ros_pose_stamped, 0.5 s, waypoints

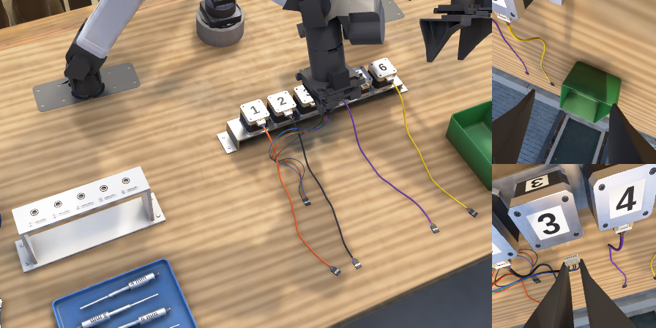R 324 73 83, 37 10 -92, -1 99 10, 13. L 310 326 115, 63 -20 -75, -1 96 -27, 75. Camera 948 -375 961, -52 25 -82, 38 93 5
right_pose: {position: {x: 0.3242, y: 0.0726, z: 0.0828}, orientation: {x: 0.004, y: 0.980, z: 0.052, w: 0.191}}
right_gripper: {position: 0.0127}
left_pose: {position: {x: 0.3101, y: 0.3257, z: 0.1154}, orientation: {x: -0.048, y: 0.934, z: -0.126, w: 0.330}}
left_gripper: {position: 0.0750}

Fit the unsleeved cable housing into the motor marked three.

right_pose: {position: {x: 0.3130, y: 0.0664, z: 0.0768}, orientation: {x: 0.015, y: 0.981, z: 0.029, w: 0.189}}
right_gripper: {position: 0.0031}
